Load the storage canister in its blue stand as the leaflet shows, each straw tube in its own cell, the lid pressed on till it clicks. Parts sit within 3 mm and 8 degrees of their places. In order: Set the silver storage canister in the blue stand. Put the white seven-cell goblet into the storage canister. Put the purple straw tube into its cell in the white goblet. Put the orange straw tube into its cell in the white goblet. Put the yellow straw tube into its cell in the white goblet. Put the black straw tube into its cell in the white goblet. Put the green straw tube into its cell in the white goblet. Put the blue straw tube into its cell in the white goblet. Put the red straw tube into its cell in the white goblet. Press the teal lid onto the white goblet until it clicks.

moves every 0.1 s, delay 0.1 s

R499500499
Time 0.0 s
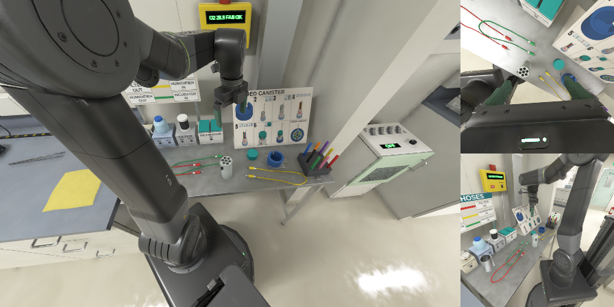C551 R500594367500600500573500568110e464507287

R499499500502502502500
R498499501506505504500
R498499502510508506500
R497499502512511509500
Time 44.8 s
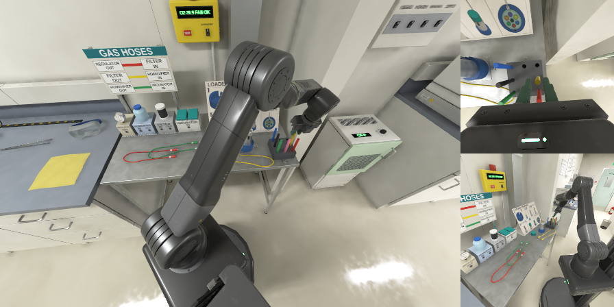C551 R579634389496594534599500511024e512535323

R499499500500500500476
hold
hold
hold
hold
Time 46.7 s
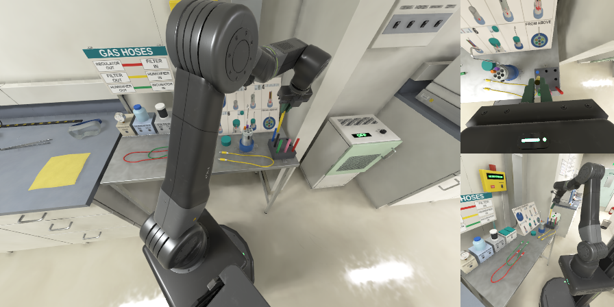C551 R555603393497594534599500511010e493520314

R447489508
R448489508
R451492507
R462500505
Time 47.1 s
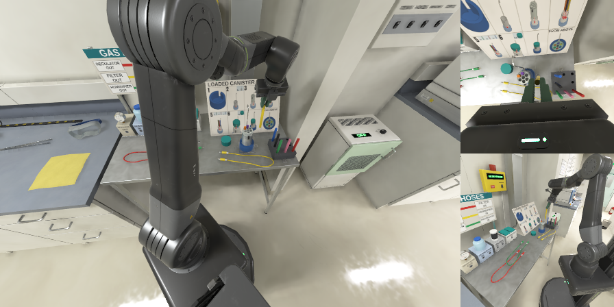C551 R533598396497594534599500511010e481515308

R475507503
R488508501
hold
hold
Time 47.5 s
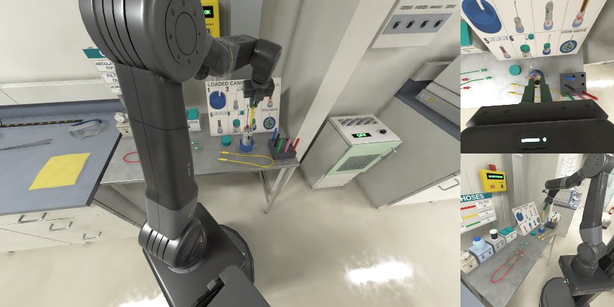C551 R524601398496594534599500511010e476513306

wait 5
R500500499
hold
hold
hold
R499500499
R498502499
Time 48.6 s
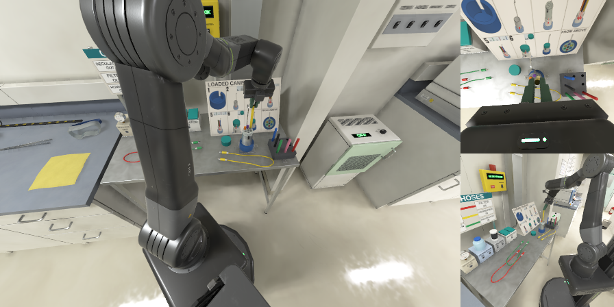C551 R525601398496594534599500511010e476513307

R498504499
R499505499
R500504499
R500502499
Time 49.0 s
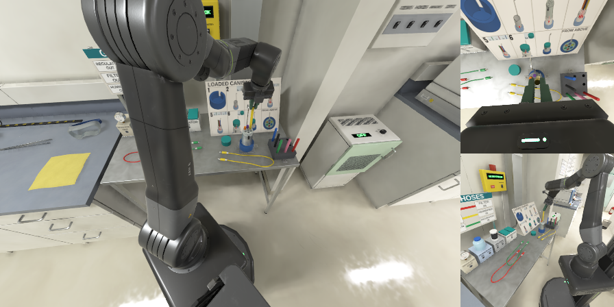C551 R524603397496594534599500511010e476513307

hold
hold
R499512499
R499526499
R499537500
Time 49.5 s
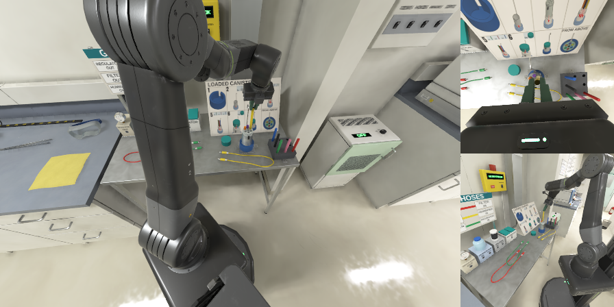C551 R525605397496594534599500511010e477514308

R499542500
R499540499
R500532499
R500522499
